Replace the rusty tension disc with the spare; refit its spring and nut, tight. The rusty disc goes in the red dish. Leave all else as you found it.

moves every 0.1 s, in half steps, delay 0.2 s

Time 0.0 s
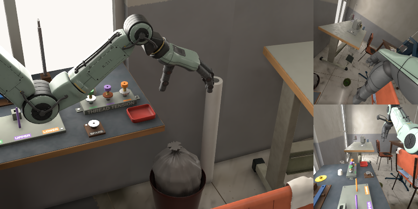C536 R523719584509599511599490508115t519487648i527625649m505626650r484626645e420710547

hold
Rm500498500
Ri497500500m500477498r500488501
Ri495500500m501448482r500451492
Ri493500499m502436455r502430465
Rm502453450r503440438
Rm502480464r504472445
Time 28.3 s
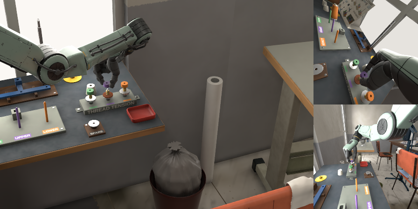C536 R457755642500600500413500550009t520537649i521575650m509554576r487552567e420700573

R440498437499506502500
R426502447499506502500
R416508462498508501500
R418522472
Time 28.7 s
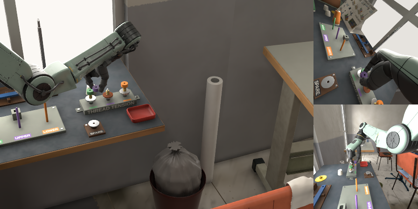C536 R447753630500600500415500553009t520537649i521575650m509554576r487552567e411710564

R433546481497502503500
R458570490
R483580498501502502500
R498570499t500512496
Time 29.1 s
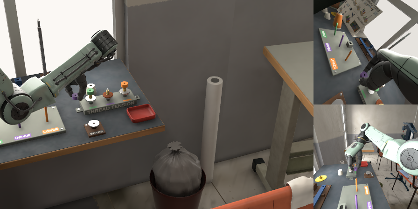C536 R430759623500600499417500556009t520537649i521575650m509554576r487552567e396719555

R502548499
R500530500
R500518500
R499512498
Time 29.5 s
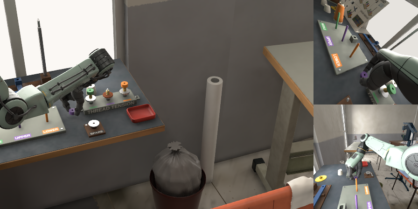C536 R428774623498600499418499557009t520537648i521575650m509554576r487552567e393720553

hold
hold
hold
Rt500509498i502490497
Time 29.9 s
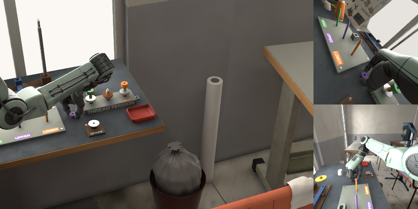C536 R428777623499600499418499557009t519537648i521575650m509554576r487552567e393721553

Rt500503499i501497499
Rt500499500i500501500
hold
Rt500499500i499501500
hold
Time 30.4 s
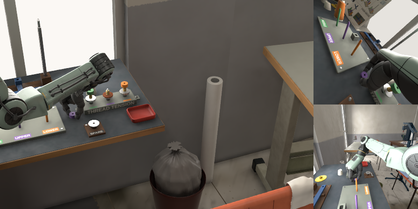C536 R428777623499600499418500557011t519536648i521576650m509555576r487552567e393721553

Rt500497500i499503500
Rt500496500i499504500
Rm500499502r500499502
Ri500502500m500499506r500498506
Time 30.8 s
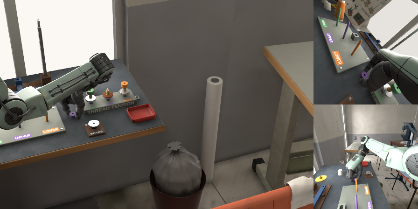C536 R428777623499600499418500557014t519533648i520579650m509555576r487552567e393721553

R500498500m500500507
R500486500m500499504r500499507
R500468500m499497506r500499506
R500444500m499498505r500498505
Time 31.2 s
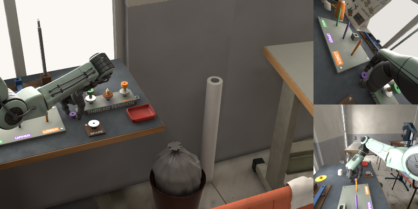C536 R428776623499600499418500557018t519531648i520582650m509554582r487550573e393721553

R501424502m499500506r500499503
R511422503499502498500m500501503
R526430505503508495500m500501502r500500501
R541454508510516491500m500501501
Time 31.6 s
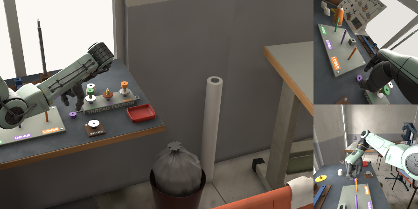C536 R428762623499600499418500557017t519531648i520582650m508552588r487548579e395720554

R550478510513522486500
R554494515514526484500
R555500521516528481500
R553500529515528479500
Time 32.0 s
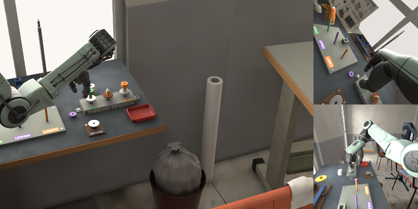C536 R438754625508599506427502568017t519531648i520582650m508552589r487548580e396720552

R548500539515526479500
R539502547516526481500
R535506553516526481500
R527520549516524481500
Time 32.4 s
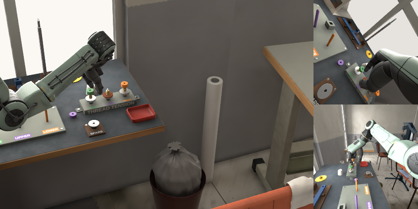C536 R449753632522597513441503581017t519531648i520582650m508552589r487548580e394721551

R521532540512518484500
R512540524508510492500
R502544508
R500536500
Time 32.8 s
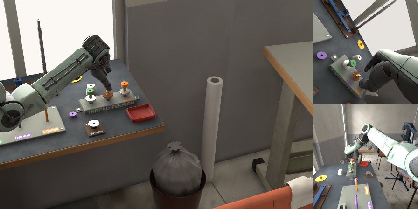C536 R457758643537591518457500590017t519531648i520582650m508552589r487548580e391722551

R500524500
hold
R498502501
hold
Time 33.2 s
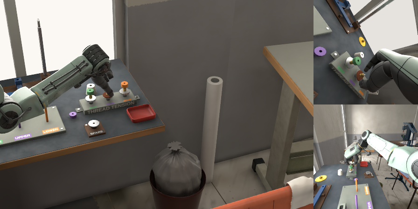C536 R457765643538591518457500590017t519531648i520582650m508552589r487548580e390722550

hold
Rt500501501i500497500
R501500502t500504500i500494500
Rt500505500
Rt500505500i500494500
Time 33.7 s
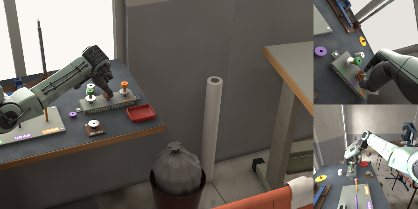C536 R457765643538591518457500590015t519532649i520579650m508552589r487548580e390722550

Rt500504500i501494500
Rt500504500i501494500
Rt500504500i501494500
Rt500505500i501494500
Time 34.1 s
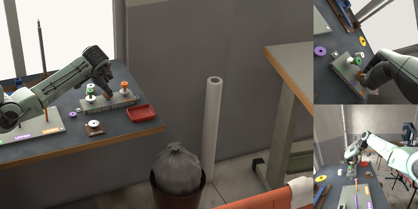C536 R457765643538591518457500590007t519537649i521573651m508553589r487548580e390722550

Rt500505500i501494500
Rt500501499i500497499
Rt501504498i501494497m500500498r500500498
Rt501505498m500500496r500500496
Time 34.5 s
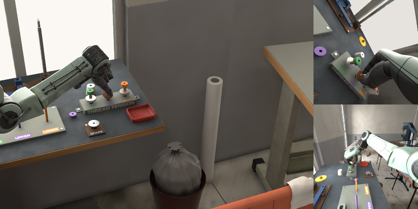C536 R457765643538591518457500590001t519540649i522568651m508553589r487548580e390722550

R500500500t501506499i501494498
Rt500505499m500500496r500500496
Rm500500496r500500497
Rr500501497
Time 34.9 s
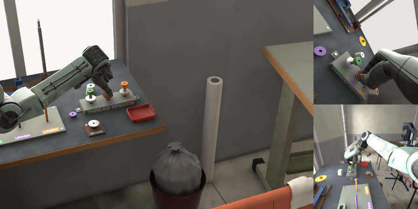C536 R457765644538591518457500590000t520541648i522568650m508553586r487548576e390722550

Rm500500497r500501498
hold
R500498500
R500484500m500500499r500501499
R500470500
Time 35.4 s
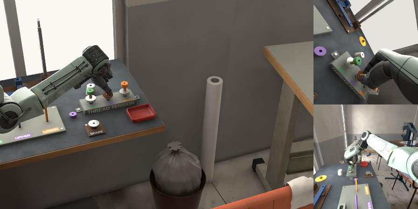C536 R457765644538591518457500590000t519541648i522568650m508553581r487549572e390722550

R499460498
R500456492
R507462465
R514476434
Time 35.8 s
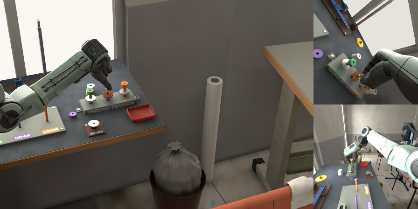C536 R457758643538591519457499590000t519541648i522568650m508553580r487550571e390722550

R517492415
R518508411
R516536428
R511564449
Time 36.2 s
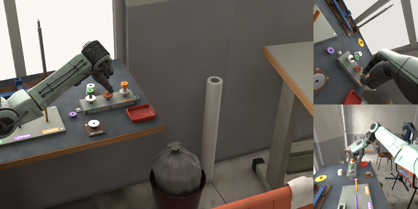C536 R460754628538591519457499590000t519541648i522568650m508553580r487550571e389723545

R505578474
R502578491
R500560500
R498538501
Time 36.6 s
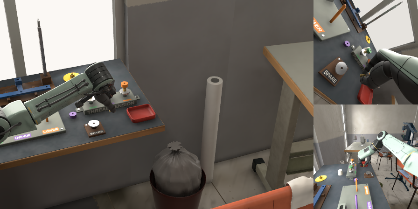C536 R462770619538591519457499590000t519541648i522568650m508553580r487550571e384725539

R500522500
R499514498
R500506500
hold
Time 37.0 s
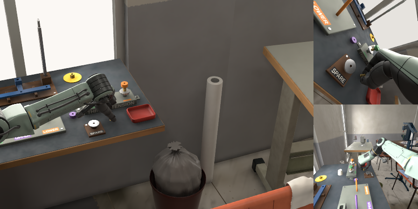C536 R462776619538591518457499590000t519541648i522568650m508553580r487550571e384725539

hold
Rt501504499i501496499
Rt500501500i500499500
Rt500499500i500501500
hold
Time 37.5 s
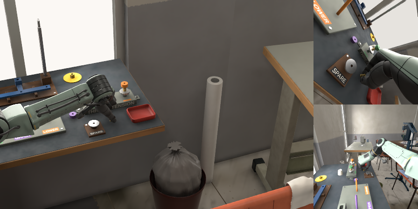C536 R462776619538591518457500590000t519541648i522568650m508553580r487550571e384725539

Rt500499500
Rt500499500i500501500
Rt500497500i499503500
Rt500493500i499509500m500500502r500499502
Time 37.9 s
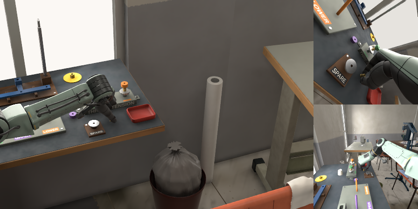C536 R462776619538591518457500590003t519539649i522569650m508553580r487550571e384725539

Rm500499506r500499505
Rt500497500i499506500r500499506
Rm500500506r500499505
Rm500500503r500499503
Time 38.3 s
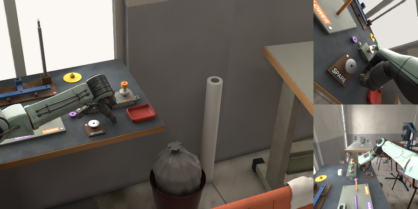C536 R462776619538591518457500590011t519534649i521576650m508553583r487549574e384725539

Rm500500503r500499502
hold
Rr500500501
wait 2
R500488500t500498500i499503500
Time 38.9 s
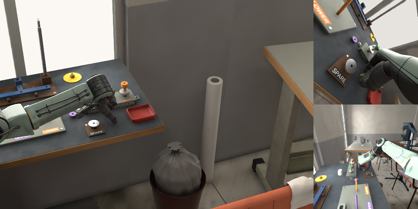C536 R462776619538591518457500590013t519533649i521578650m508552589r487548579e384725539

R500472500t500494500i499507500
R500456500t500491500i499510500
R498444501t500489500i499511500
R498428509
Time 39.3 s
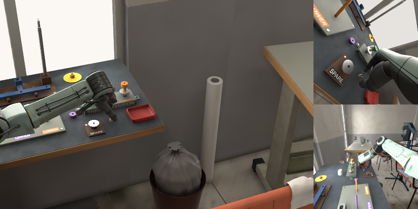C536 R462772619538591518457500590019t519530649i520583650m508552590r487548580e384725539

R496422524
R491440552499500502500
R487466576500498506500
R484490589500498508500
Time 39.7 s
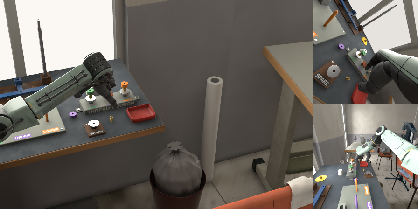C536 R461755625538591518457500590032t519521649i519592650m508552590r487548580e388724543

R486508587500500506500
R489536559501500504500
R492558531
R497556511
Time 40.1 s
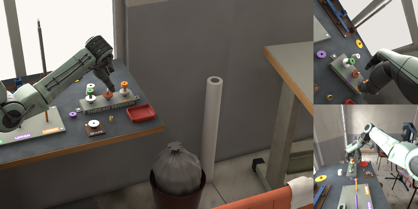C536 R458758642533593517457498590032t519521649i519592650m508552590r487548580e393721551

R501542502
R499530498
R499520498
R499510498
